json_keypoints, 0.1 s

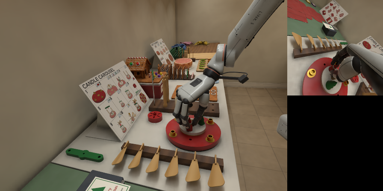R 464 -193 83, 9 -1 -100, 95 29 9, 19, tips 21 47 176, 34 86 178, 9 88 178, -15 60 81, -32 59 74. Base. Camera 624 395 485, 3 -91 -41, -100 1 -10
{"arm": {"points": [452.7, -192.5, 202.7, 445.2, -199.1, 81.5, 482.4, -187.8, 84.9], "thumb": [20.5, 46.7, 176.4], "index": [34.4, 85.9, 177.7], "middle": [9.0, 88.3, 177.8], "ring": [-14.6, 60.0, 80.9], "little": [-31.6, 58.9, 73.6]}, "base": [0.0, 0.0, 0.000]}

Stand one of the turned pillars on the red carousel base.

{"arm": {"points": [452.8, -192.5, 202.9, 441.8, -200.3, 81.4, 486.0, -186.8, 85.4], "thumb": [21.0, 42.5, 176.4], "index": [34.0, 89.7, 177.7], "middle": [8.9, 90.7, 177.8], "ring": [-14.6, 58.0, 88.1], "little": [-30.1, 55.6, 80.2]}, "base": [-0.1, -0.2, 0.000]}
